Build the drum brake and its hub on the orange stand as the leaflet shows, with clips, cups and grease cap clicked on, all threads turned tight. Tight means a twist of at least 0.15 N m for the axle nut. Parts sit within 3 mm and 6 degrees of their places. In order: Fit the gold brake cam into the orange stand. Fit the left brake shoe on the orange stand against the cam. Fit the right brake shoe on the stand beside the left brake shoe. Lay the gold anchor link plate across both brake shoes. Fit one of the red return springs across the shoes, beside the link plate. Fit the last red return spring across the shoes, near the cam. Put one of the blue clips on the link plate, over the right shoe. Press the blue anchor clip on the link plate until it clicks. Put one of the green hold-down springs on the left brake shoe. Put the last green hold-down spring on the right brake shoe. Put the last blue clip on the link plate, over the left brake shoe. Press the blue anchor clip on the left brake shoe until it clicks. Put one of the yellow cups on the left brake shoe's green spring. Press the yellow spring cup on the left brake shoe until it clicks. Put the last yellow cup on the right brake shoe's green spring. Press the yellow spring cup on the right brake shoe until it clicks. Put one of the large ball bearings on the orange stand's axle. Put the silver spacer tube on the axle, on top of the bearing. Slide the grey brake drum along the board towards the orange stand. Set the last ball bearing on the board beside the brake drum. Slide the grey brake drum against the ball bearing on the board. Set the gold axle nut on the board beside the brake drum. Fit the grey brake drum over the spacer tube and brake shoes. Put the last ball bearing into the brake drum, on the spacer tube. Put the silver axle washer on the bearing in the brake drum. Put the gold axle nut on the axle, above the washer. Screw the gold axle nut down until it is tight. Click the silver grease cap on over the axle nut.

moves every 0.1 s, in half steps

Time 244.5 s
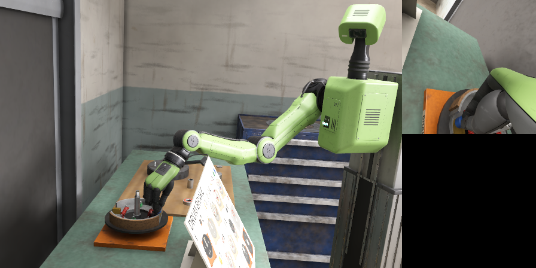C513 R474616508487599506442498419000t514541624i517552626m506544568r490541560e554581562

R501472502
R500474500t501508497i501491497
R502490499t502509497i502490497m500500499r500500499
Rt502510496i502488496m500501498
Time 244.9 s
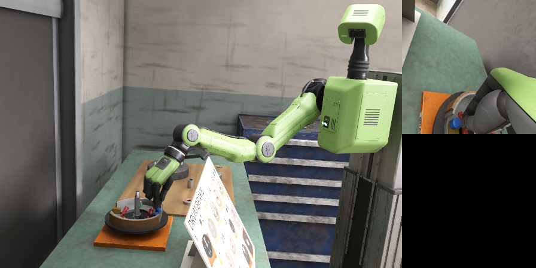C513 R474612509488599506442498419000t514541624i517551626m506543568r490541560e554580562

Rt501511496i502487495m500501498r500501498
Rt501511496i501490496m500501498
Rt502514495i502487495m500500498r500501498
Rt502511496i502490496m500500497r500501498
